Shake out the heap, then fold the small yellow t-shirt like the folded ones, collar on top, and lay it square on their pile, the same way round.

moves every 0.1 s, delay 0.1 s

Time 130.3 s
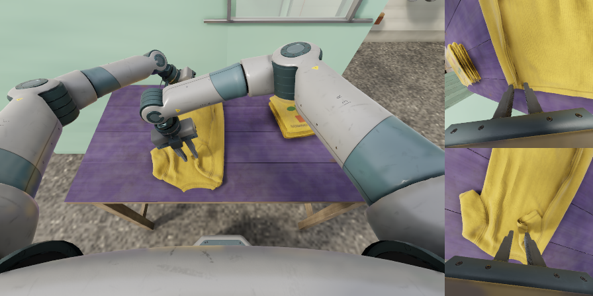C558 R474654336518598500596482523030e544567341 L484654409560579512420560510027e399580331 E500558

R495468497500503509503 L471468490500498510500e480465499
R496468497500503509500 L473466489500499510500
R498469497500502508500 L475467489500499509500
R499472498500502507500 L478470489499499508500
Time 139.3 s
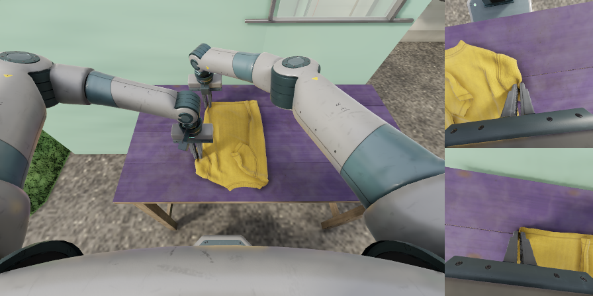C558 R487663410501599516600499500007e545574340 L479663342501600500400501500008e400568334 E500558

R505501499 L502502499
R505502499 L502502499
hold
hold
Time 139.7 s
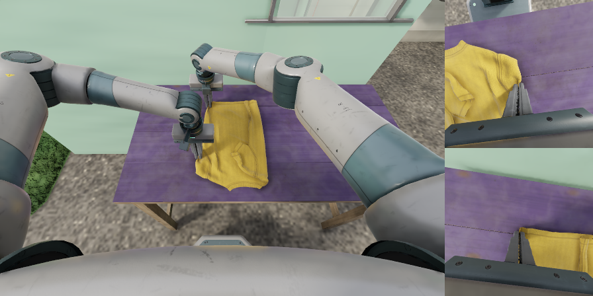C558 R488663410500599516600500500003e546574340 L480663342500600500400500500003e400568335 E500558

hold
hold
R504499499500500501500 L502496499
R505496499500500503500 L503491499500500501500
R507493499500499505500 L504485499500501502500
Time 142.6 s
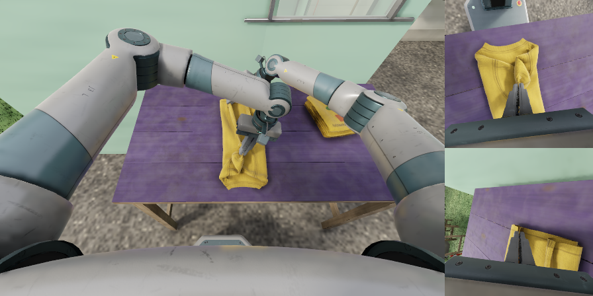C558 R510659410436576512577564510003e597591329 L521654340476597500403476509003e457563343 E500558

hold
L500500499
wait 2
L499499499
hold
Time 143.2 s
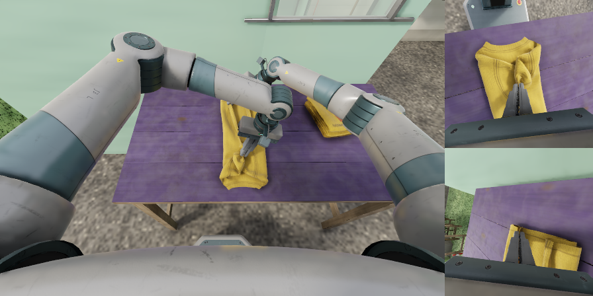C558 R510659409435575512576564510003e597592329 L522656340476597501403476509003e458563343 E500558

R498498499 L498499499
L497499499499500500500
hold
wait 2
R499499498500500501500 L498500500500500503500
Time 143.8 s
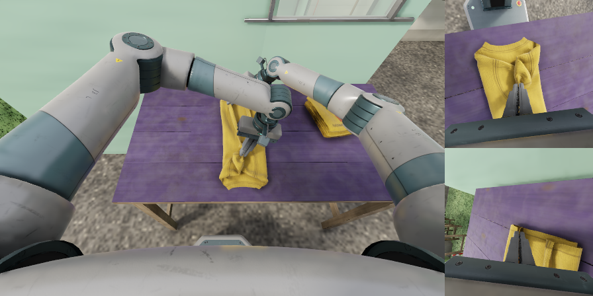C558 R510659410435575512576564510003e597592329 L521656340476597500403476509003e457564343 E500558

R499499498500500502500 L496501500500500506500
R499500498500500503500 L494502500500500509500
R499500499501499504500 L493502501501500511500
R499500499501499504500 L494501501501500511500
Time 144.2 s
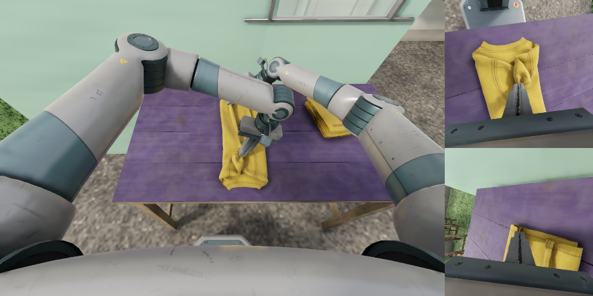C558 R510659409434574512575566510003e597593329 L520656340471596499405471509003e460564342 E500558

R499500499 L494501501500500510500
R499500498500500502500
hold
hold
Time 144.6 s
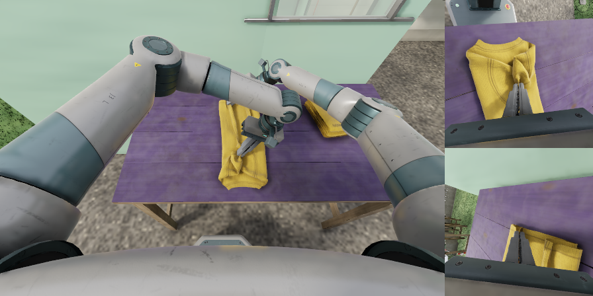C558 R510660409431571512572569511003e596595328 L519657341459591499409460509003e467565341 E500558

hold
hold
R501496499500500500517 L500497499501500500519
R502493499500500500519 L501496499501500500521
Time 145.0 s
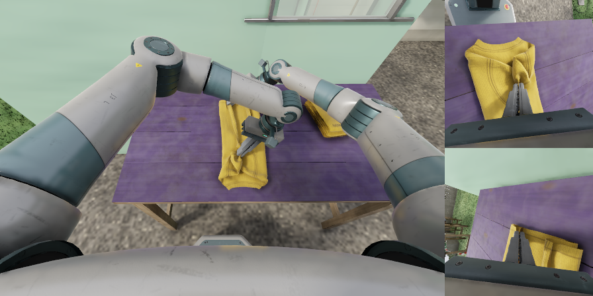C558 R510660409430571512572569511006e597595328 L519657341459591500409460509022e467564341 E500558

R502492499 L502495499
R503497499500499499500 L502496499
R504496499502497497500 L504493499500496498500
R507496498503493495503 L506489499501491496500
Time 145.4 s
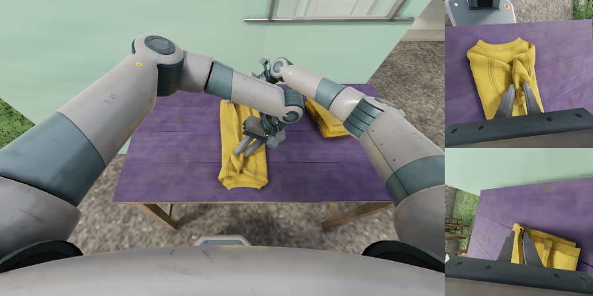C558 R511658409431571511572568512022e597594328 L520656341460591500409460508024e468564341 E500558

R510495497504490493500 L504483500502487494500
R512494497504488492500 L500479500502485493503
R514492498505487492500 L494476502502483493500e474487506
R515491498506486491500 L489476504502482492503e467484507
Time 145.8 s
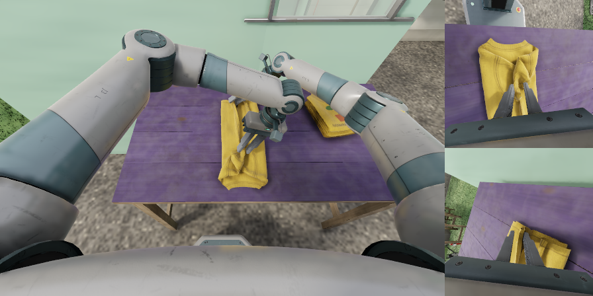C558 R515657409436577506575561525025e597590330 L521649341467594496406467491027e462561342 E500558

R517490499507485490500 L484475506503480492500e461486506
R519489498507484489504 L480476508503479491500e454488506
R520487499507483489500 L476476512503478491500
R520487499506483488505 L473479514503478490500
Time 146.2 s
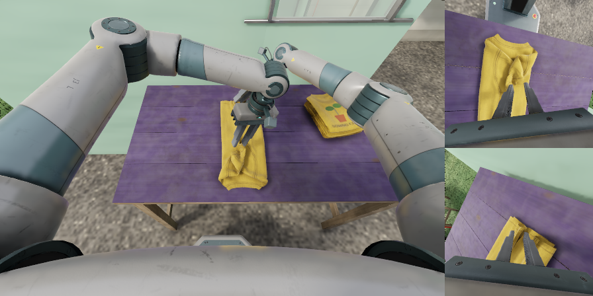C558 R522653409445583502576549543029e597584332 L515641344479597493408477467029e447555344 E500558

R521484500507482488500 L472479518503478490500
R521484500507482488500 L471481520503478490500
R521483500507482489500 L471484524503478491500
R520483500506483489500 L473486526503478491500
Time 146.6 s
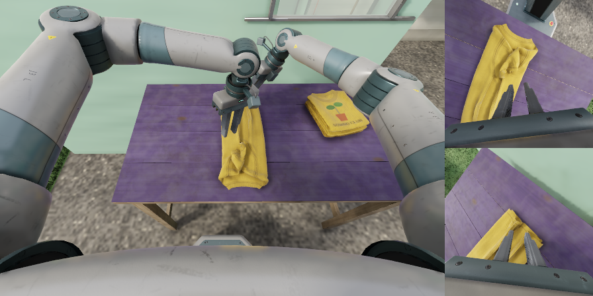C558 R530647409457590498570534563030e597576334 L505634352492599492418490443029e428552344 E500558

R520483500506484489500 L474489528503479491500
R519483501506484489500 L476491529503480491500e461501491
R518483501506485490500 L478493531503481491500e466502491
R517483501506486491500 L480496531502483492500e473503492
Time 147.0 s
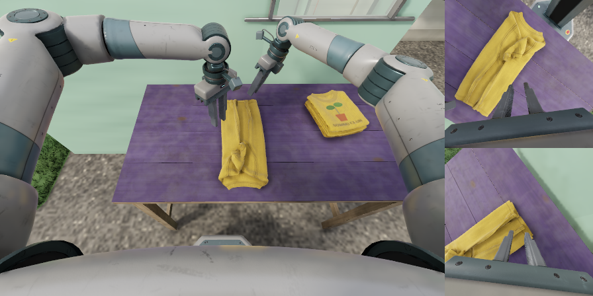C558 R536643410469595498560521577030e597570336 L497632362505600495434500425029e414553341 E500558

R516485500505488492500 L482499529502484493500
R515485501504489493500 L485499528502486494500
R512485502503492495500 L488499526502490496500
R510487501502495496500 L490500523502494497500
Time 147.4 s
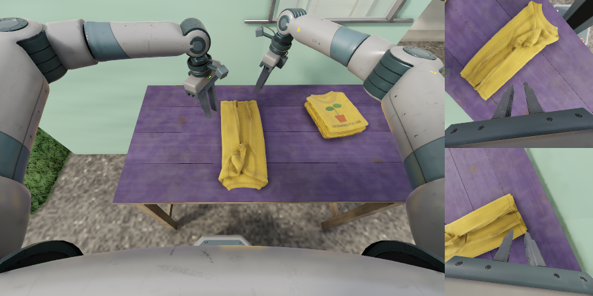C558 R542639411478597500550512586030e599566336 L492632372513599499448506415029e406555338 E500558

R509489500 L491501520501497499500
R507491499 L492501516
R505494499 L495501510
R502496499
